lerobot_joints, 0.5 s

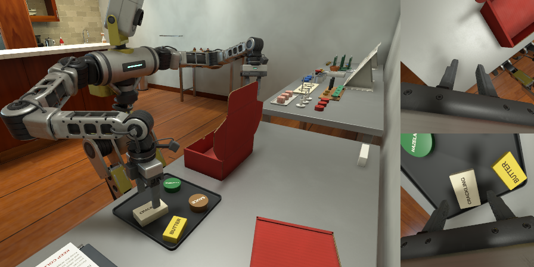R joints 69 55 -73 89 79 -89 -42, 480 -316 875, 0 0 -100, 96 -26 0, 73. L joints 74 64 -56 90 92 -97 -26, 478 350 1012, 13 -23 -97, -77 -63 5, 35. Torso joints 396. Base. Camera 904 -662 1301, -53 74 -42, 82 57 -1
{"right_j1.pos": 69.5, "right_j2.pos": 55.1, "right_j3.pos": -73.2, "right_j4.pos": 89.4, "right_j5.pos": 78.6, "right_j6.pos": -89.5, "right_j7.pos": -42.1, "right_grip.pos": 66, "left_j1.pos": 73.7, "left_j2.pos": 64.3, "left_j3.pos": -55.8, "left_j4.pos": 90.0, "left_j5.pos": 91.9, "left_j6.pos": -97.1, "left_j7.pos": -25.8, "left_grip.pos": 32, "t1.pos": 396.0, "forward.pos": 0.0, "left.pos": 0.0, "turn_left.pos": 0.0}

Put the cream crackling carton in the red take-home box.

{"right_j1.pos": 67.7, "right_j2.pos": 54.5, "right_j3.pos": -73.6, "right_j4.pos": 88.4, "right_j5.pos": 77.7, "right_j6.pos": -87.5, "right_j7.pos": -43.1, "right_grip.pos": 64, "left_j1.pos": 73.8, "left_j2.pos": 64.2, "left_j3.pos": -55.8, "left_j4.pos": 90.0, "left_j5.pos": 91.9, "left_j6.pos": -97.1, "left_j7.pos": -25.8, "left_grip.pos": 32, "t1.pos": 396.0, "forward.pos": 0.0, "left.pos": 0.0, "turn_left.pos": 0.0}
